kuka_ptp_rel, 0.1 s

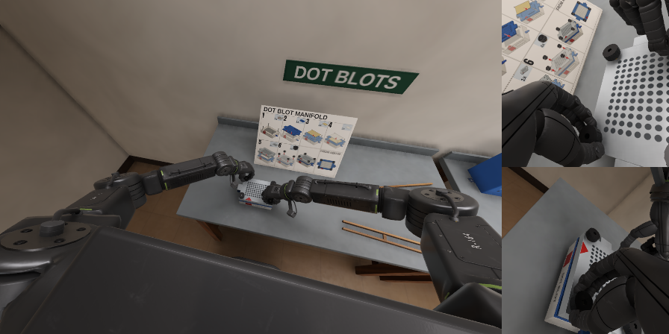R joints 61 29 -109 94 59 -25 1, 404 -4 76, -1 -1 -100, 24 97 -1, 17, tips 11 24 104, 20 52 105, 5 55 105, -9 34 52, -17 33 47. L joints 35 39 -67 90 47 -39 4, 491 120 76, -1 1 -100, -71 71 1, 17, tips 14 -23 104, 19 -51 105, 5 -53 105, -8 -34 52, -17 -33 47. Torso joints 869. Base. Camera 123 17 747, 54 12 -83, 22 -98 0

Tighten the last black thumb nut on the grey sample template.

R: PTP_REL {A1 -6.17, A2 -0.37, A3 6.11, A4 2.06, A5 -10.73, A6 -7.50, A7 12.01}
R: GRIP(2.4)
R: SET_thumb({thumb_x 1.0, thumb_y 1.3, thumb_z -1.0})
R: SET_ring({ring_x 0.1, ring_y -0.1, ring_z -1.2})
L: PTP_REL {A1 1.28, A2 -1.43, A3 0.58, A4 -4.10, A5 11.22, A6 -4.30, A7 -18.70}
L: GRIP(2.0)
L: SET_ring({ring_x 0.1, ring_y -0.1, ring_z -1.0})
